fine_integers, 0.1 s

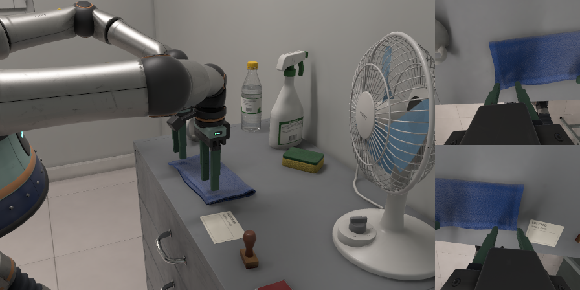R 504 -41 52, -1 0 -100, 5 -100 0, 41. L 493 141 49, 1 1 -100, 5 -100 -1, 33. Camera 193 -833 513, 35 84 -40, 92 -39 -1
50395,-4123,5167,-31401,-792,204,4134,49277,14059,4905,-31351,-716,-114,3344

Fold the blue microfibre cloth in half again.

49103,-6052,7995,-31399,-718,198,7686,51090,14387,6374,-31266,-723,-1970,3344
